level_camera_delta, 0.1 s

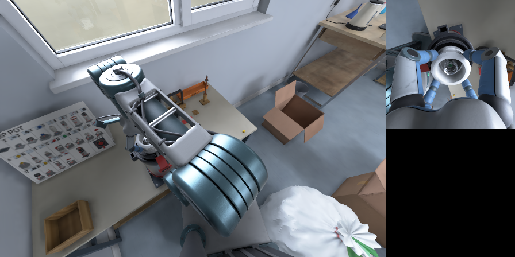R -169 449 249, 0 100 0, 42 0 91, 82, tips 0 -50 157, 51 0 157, 0 51 157, -51 0 157. Base. Camera 785, 0 84 54, 100 0 0

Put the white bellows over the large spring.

R500505500500500500485t500513498i478500495m500480496r521500495 B500500500
